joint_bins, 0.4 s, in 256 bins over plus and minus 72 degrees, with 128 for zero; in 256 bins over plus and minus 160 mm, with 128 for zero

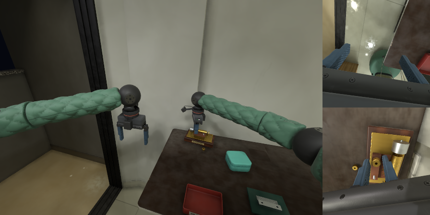R joints 87 12 -88 63 86 -90 -51, 964 40 834, 0 0 -100, 98 19 0, 27. L joints 89 63 -81 122 94 -97 60, 644 303 935, 0 0 -100, 0 -100 0, 110. Torso joints 535. Camera 153 30 1329, 88 26 -40, 28 -96 0

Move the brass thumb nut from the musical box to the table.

127 128 130 128 126 127 213 63 128 128 128 128 128 128 128 255 127
